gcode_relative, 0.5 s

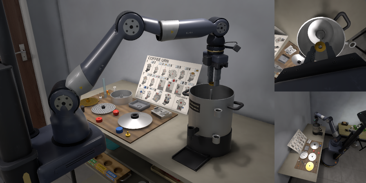R 551 -350 1091, 0 0 -100, -46 -89 0, 35. Base. Camera -342 -832 1460, 64 67 -38, 71 -70 -6

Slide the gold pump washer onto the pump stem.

G91 G1 X-6.5 Y2.5 Z-35.9 A0.0 B0.0 C0.0 S30.1
